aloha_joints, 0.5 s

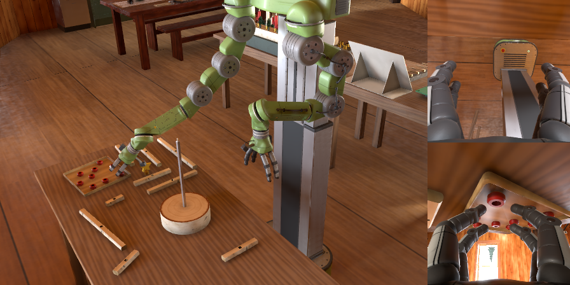R joints 11 24 13 31 130 48 138, 646 -414 44, 42 -49 -76, 76 65 0, 37, tips 18 -26 147, 18 26 147, -18 26 147, -18 -26 147. L joints -8 -62 55 111 132 131 -130, 252 172 186, 0 0 -100, 0 -100 0, 126, tips 18 74 147, 18 -74 147, -18 -74 147, -18 74 147. Torso joints 823. Base. Camera 1157 1348 1131, -45 -75 -48, -84 53 -6
[-0.145, -1.083, 0.964, 1.935, 2.307, 2.291, -2.260, 1.00, 0.018, 0.074, 0.147, 0.018, -0.074, 0.147, -0.018, -0.074, 0.147, -0.018, 0.074, 0.147, 0.199, 0.416, 0.234, 0.543, 2.271, 0.830, 2.414, 0.29, 0.018, -0.026, 0.147, 0.018, 0.026, 0.147, -0.018, 0.026, 0.147, -0.018, -0.026, 0.147, 0.823, 0.000, 0.000, 0.000]

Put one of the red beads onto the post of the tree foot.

[-0.146, -1.083, 0.964, 1.936, 2.307, 2.291, -2.260, 1.00, 0.018, 0.074, 0.147, 0.018, -0.074, 0.147, -0.018, -0.074, 0.147, -0.018, 0.074, 0.147, 0.199, 0.477, 0.159, 0.500, 2.244, 0.775, 2.485, 0.29, 0.018, -0.026, 0.147, 0.018, 0.027, 0.147, -0.018, 0.027, 0.147, -0.018, -0.026, 0.147, 0.823, 0.000, 0.000, 0.000]
